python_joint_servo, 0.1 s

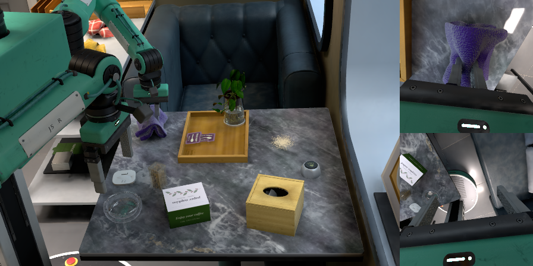R joints 104 54 -82 123 108 -101 72, 448 -223 1091, 0 0 -100, 0 -100 0, 110. L joints 84 110 -121 141 65 -66 -35, 221 433 792, -4 -5 -100, -94 -33 6, 16. Torso joints 597. Camera 908 -956 1683, -30 79 -53, 95 31 -8
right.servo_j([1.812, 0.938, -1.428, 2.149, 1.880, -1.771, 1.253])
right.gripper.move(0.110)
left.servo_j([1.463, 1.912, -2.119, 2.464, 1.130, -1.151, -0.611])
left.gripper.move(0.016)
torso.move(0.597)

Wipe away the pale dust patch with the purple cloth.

right.servo_j([1.813, 0.937, -1.428, 2.147, 1.881, -1.772, 1.252])
left.servo_j([1.528, 1.902, -1.987, 2.465, 1.406, -1.310, -0.679])
left.gripper.move(0.008)
